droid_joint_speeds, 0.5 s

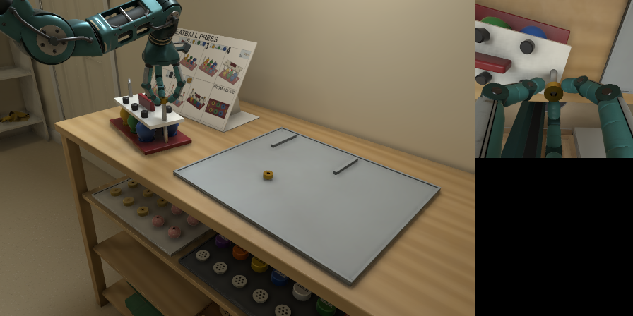R joints -53 37 70 36 -89 117, 343 452 153, 0 -1 -100, 51 -86 1, 26, tips 0 -22 152, 17 10 151, -19 11 152. Torso joints 822. Base. Camera 688 -437 468, -13 87 -47, 99 17 3

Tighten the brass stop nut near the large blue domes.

[-0.02, 0.50, -1.00, -0.06, -0.62, -1.61, 0.86, 0.000, 0.008, 0.001, -0.005, -0.001, 0.002, 0.006, -0.004, 0.001, 0.000, 0.000, 0.000, 0.000]
